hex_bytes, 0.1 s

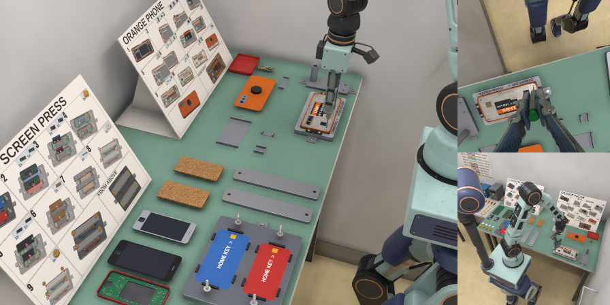R 272 831 1181, 0 100 0, -34 0 -94, 11. Base. Camera 933, 1 64 76, 100 -2 0

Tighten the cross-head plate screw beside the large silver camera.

8018058017FE80256BFFF800800800
